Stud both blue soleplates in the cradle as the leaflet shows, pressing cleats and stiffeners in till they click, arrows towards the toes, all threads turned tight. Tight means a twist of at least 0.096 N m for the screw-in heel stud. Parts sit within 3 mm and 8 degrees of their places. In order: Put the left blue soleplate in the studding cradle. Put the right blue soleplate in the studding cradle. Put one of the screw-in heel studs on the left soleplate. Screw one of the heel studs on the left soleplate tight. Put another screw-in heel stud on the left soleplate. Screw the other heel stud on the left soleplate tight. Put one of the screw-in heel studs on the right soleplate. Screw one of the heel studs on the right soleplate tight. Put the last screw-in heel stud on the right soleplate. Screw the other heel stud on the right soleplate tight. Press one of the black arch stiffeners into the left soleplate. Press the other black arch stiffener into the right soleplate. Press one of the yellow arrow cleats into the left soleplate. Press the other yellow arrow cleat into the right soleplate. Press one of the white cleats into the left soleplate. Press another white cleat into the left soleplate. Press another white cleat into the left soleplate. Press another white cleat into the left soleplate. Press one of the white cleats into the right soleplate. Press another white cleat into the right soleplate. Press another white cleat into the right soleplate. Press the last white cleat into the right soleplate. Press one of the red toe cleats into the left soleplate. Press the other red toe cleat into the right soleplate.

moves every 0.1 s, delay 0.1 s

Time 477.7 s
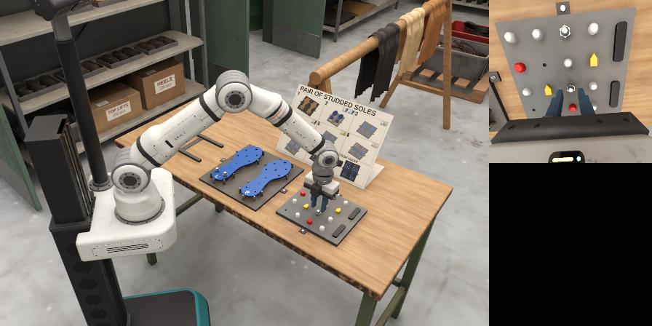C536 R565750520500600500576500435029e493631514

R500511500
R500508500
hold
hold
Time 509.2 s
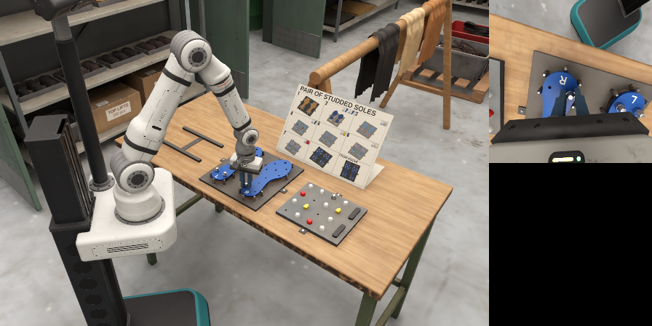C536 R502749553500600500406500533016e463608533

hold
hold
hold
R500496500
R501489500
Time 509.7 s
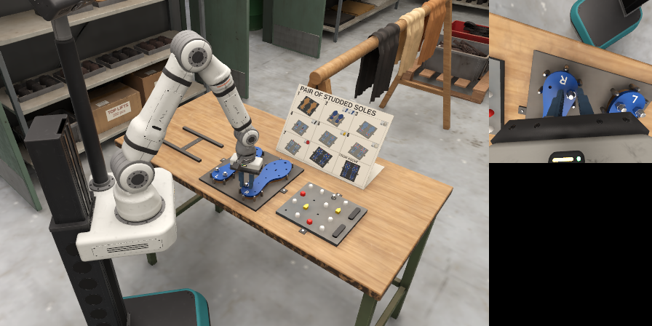C536 R502749553500600500406500533026e462608532

R506481499500493500503
R515475498499481500500
R530478496499466499500
R545487495500454499500
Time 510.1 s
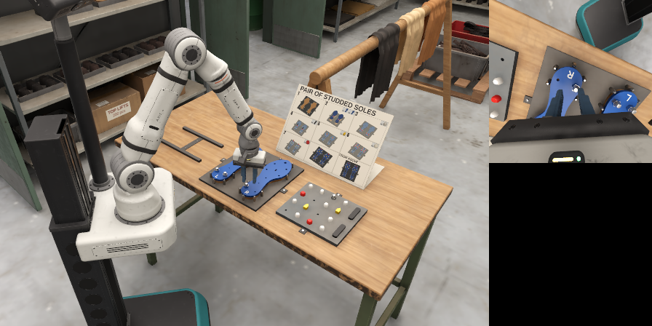C536 R506741552500600500401500517029e459605530

R556495493500446500500
R561500492499443500500
R562501492499443500500
R562501492499443499500
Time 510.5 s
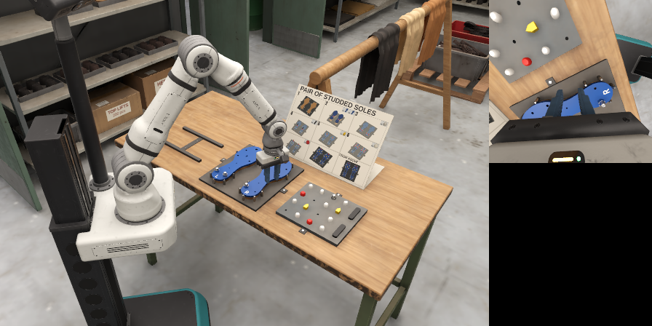C536 R531740549500600500421500438029e471612528

R562501492500443499500
R561502492500443499500
R561502492499444499500
R562501492499443499500
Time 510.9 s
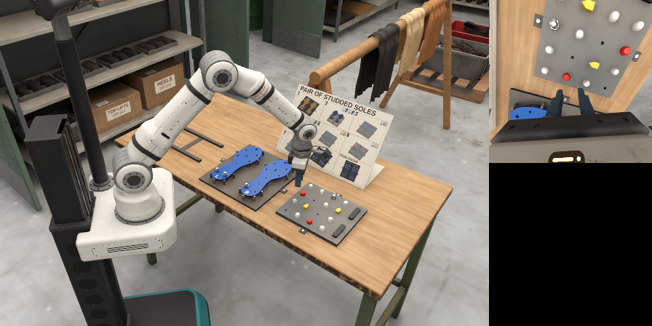C536 R553740546500600501479501402029e481620527

R559502492499443499500
R553503493500443499500
R543507495500450499500
R531511496500461499500
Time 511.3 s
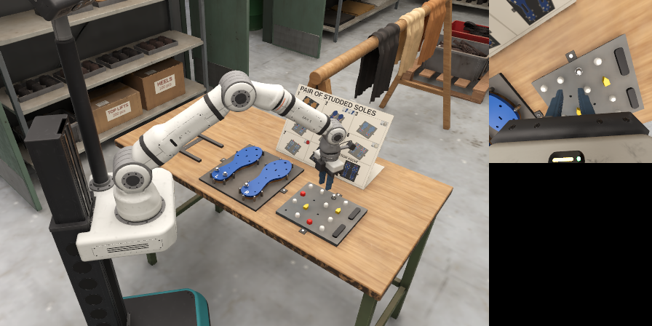C536 R578742542500600501560501420029e497639525

R519514498499476499500
R509511499499489499500
R503506500
hold
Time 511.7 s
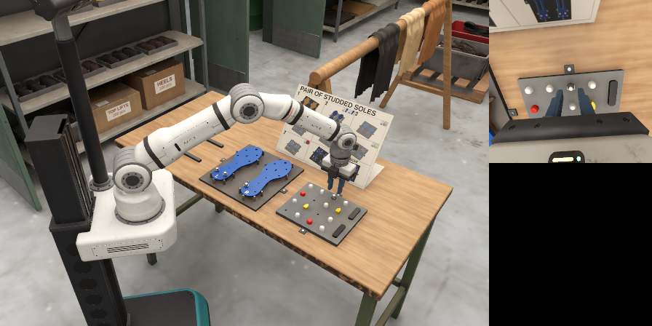C536 R583746541500600500576500435029e501645525

hold
R499500500
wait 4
R500506500
R500512499
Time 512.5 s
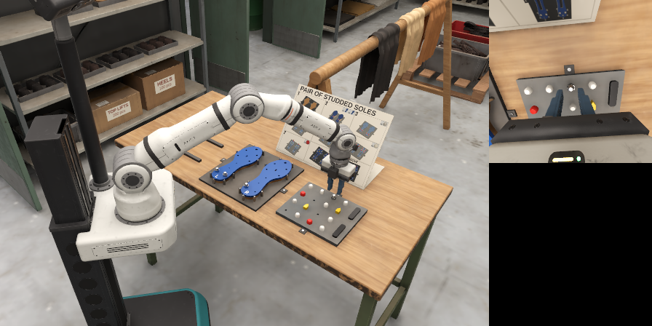C536 R583746541500600500576499435029e501645525

R500516499
R500515500
R499512500
R500508500
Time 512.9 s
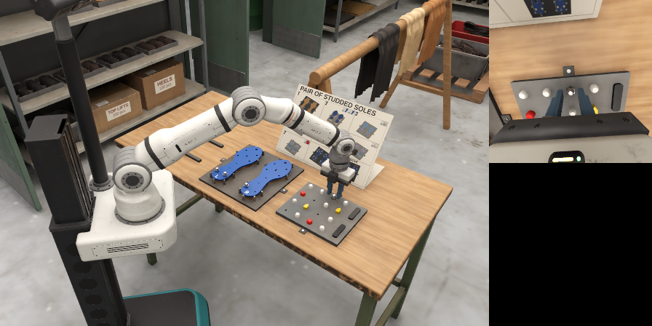C536 R583753541500600500576500435029e502649526

hold
hold
hold
R499500500500500500472
hold
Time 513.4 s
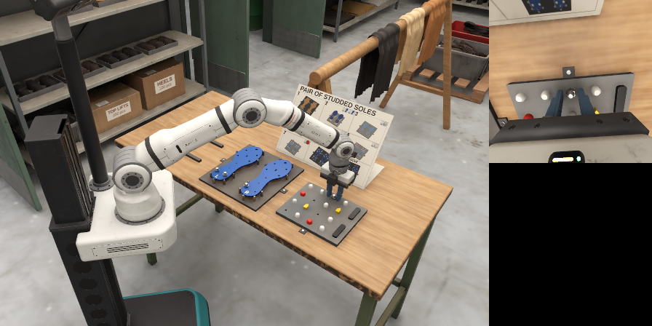C536 R583754541500600500576499435029e503649526

hold
hold
hold
hold
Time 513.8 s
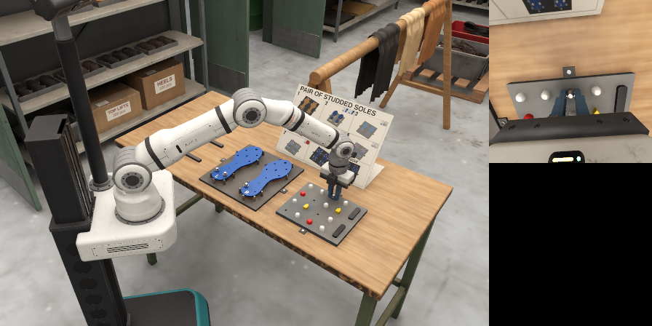C536 R583754541500600500576500435016e503649526

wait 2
R500495500
R500490500500498500500
R499481500500489500500
R497475500500477500500
R487469500500464500500
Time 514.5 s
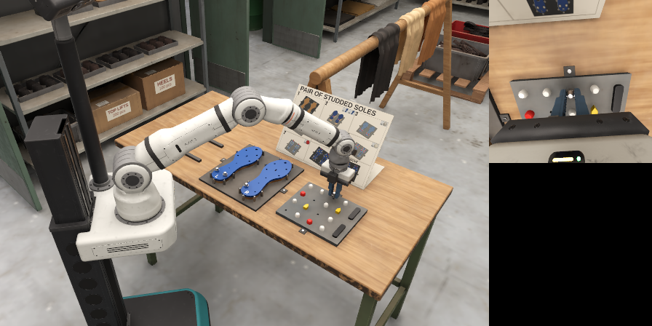C536 R582749541500600500582500443016e501645525

R475467501500456500500
R458474502500452500500
R445486503499451500500
R438495503499451500500
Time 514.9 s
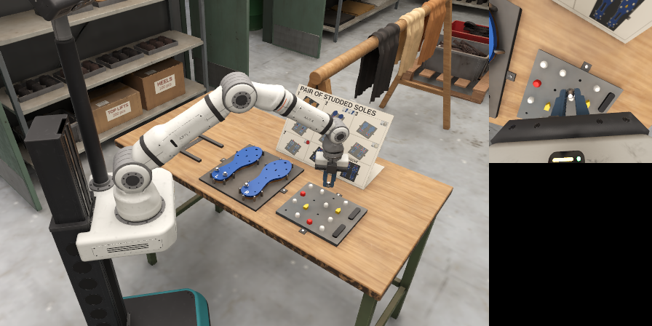C536 R571738542501600501600499500016e490629525

R436497503499451501500
R436497503499451501500
R436497504499450501500
R437497504500450500500
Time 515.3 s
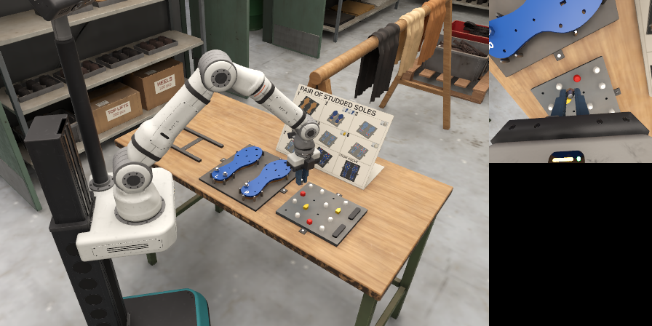C536 R548737543501600500583500556016e479618525

R438497503500451500500
R442498502500451501500
R449500502499453501500
R460503502499461501500
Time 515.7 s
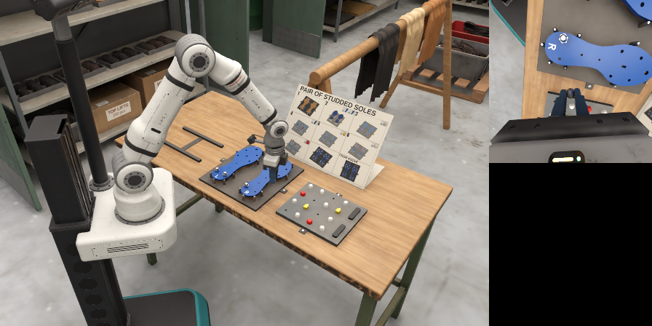C536 R521736545500600500520500598016e462606525

R470506502500472500500
R482507501500485500500
R492507500
hold
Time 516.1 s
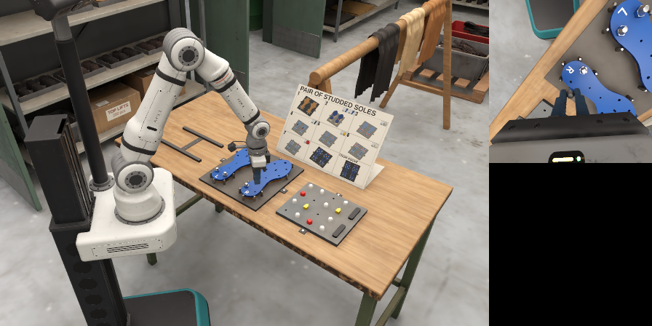C536 R511738546501600500487500599016e459604525

hold
R500500500
hold
hold
hold
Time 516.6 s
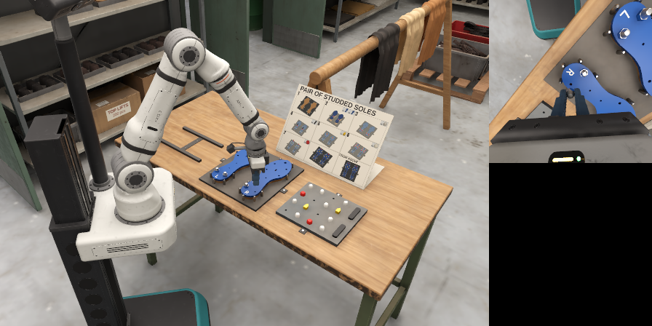C536 R510739546500600500486500599016e459604526

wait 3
R500505500
R499511500
R499515500
R499515501
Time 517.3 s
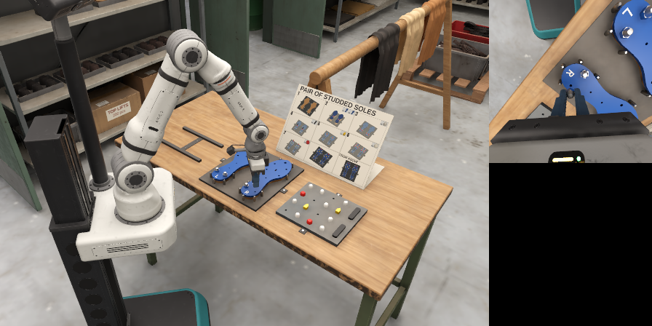C536 R510742546500600500486500599016e462606527

R499513500
R499511500
R500509500501500500500
R500507500501504500500
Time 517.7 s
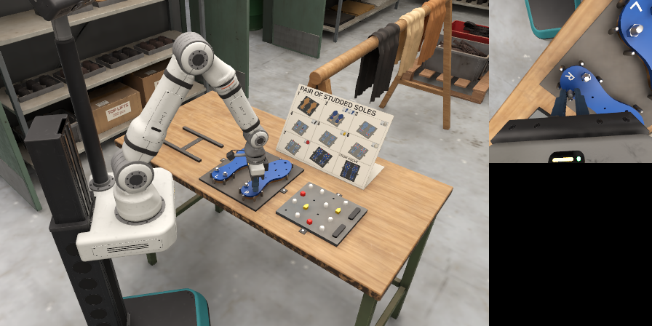C536 R510747546500600500486500599016e465608528

R500504500500525500500
R499502500500548500500
R499501500500561500500
R499501500501564501500
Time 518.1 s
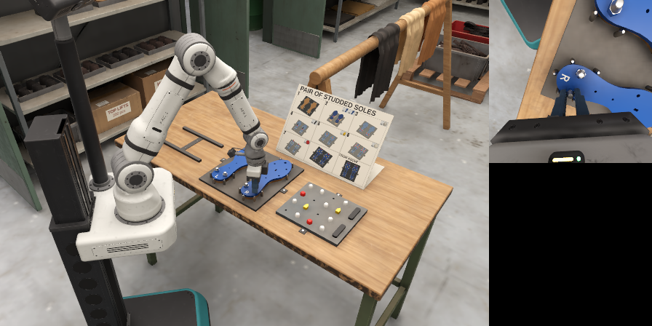C536 R510748546501600500539500592016e466609528

R499501500501565501500
R499501500501566501500
R499501500501565501500
R500501501501565501500
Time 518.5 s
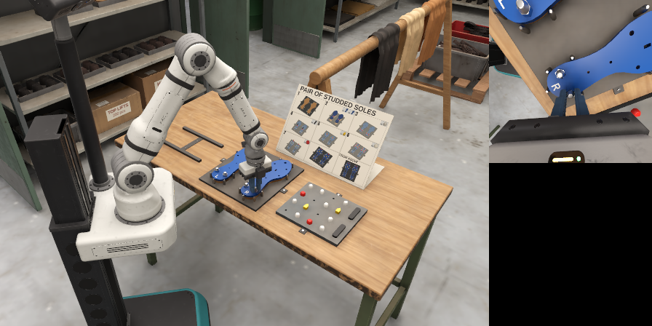C536 R510748546500600500593500538016e466609528

R500501501501565500500
R500501501501565500500
R500501501501565500500
R500501501501565501500
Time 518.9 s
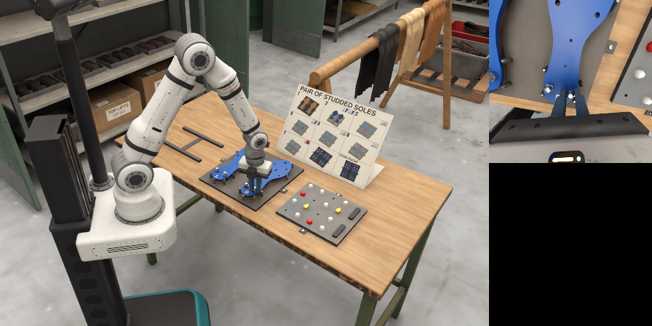C536 R510748546500600500588500452016e466609528

R500501500501565501500
R500501500501566500500
R500502500501566500500
R500502500501565500500
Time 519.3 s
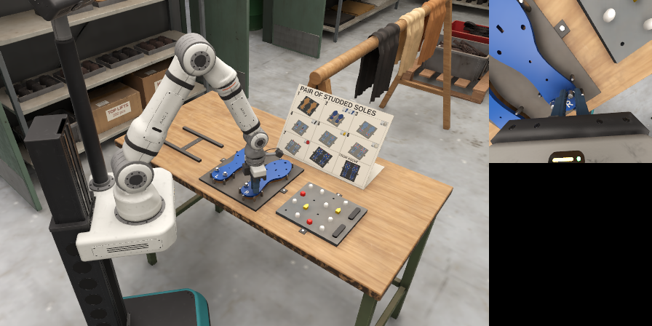C536 R510748546500600500506500400016e466609529

R501502500501565500500
R501502500501565500500
R500502500501565500500
R500502500501565500500
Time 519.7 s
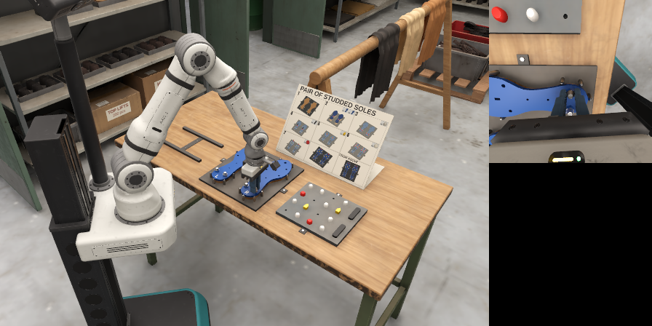C536 R510748546500600500434500425016e466609529

R500502500501565500500
R500502499501565500500
R500502499501566500500
R500502499501566500500
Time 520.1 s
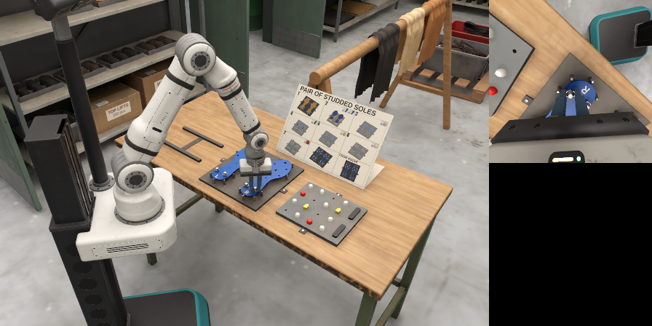C536 R510748546500600500400500505016e466609529

R500502499501565500500
R500502499501561500500
R499502500500540500500
R499501500500517500500
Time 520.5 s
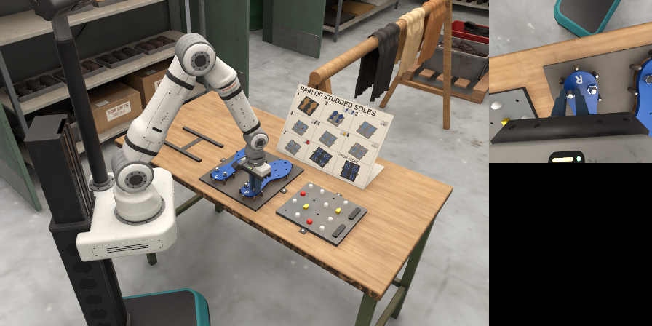C536 R510748546501600500441500581016e466609529

hold
hold
R500500500
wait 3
R500500500500500500510
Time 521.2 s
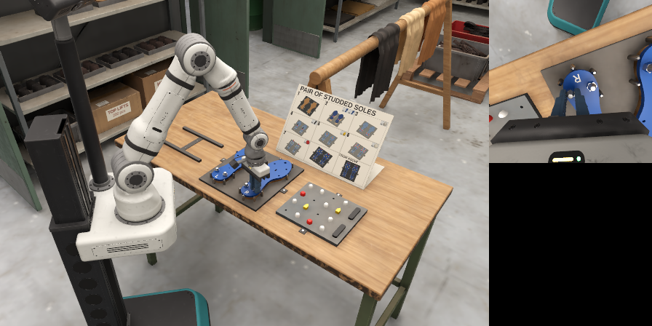C536 R510748546500600500443500582016e466609529

hold
hold
hold
R500500500500499500500
R500500500500481500500
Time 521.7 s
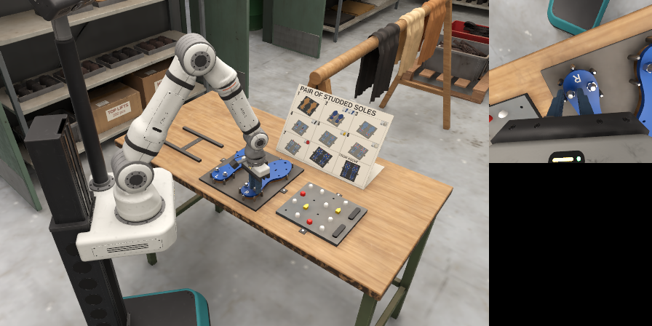C536 R510748546500600500443500582026e466609529

R499500500500458500500
R499500500500442500500
R500500500499437500500
R500500500499437500500
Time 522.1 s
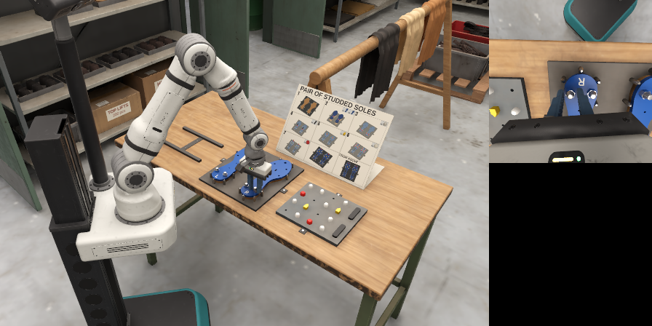C536 R510748546500600500407500537026e466609529

R500500500500437500500
R500500499500437500500
R500500499500437499500
R500500500499437499500
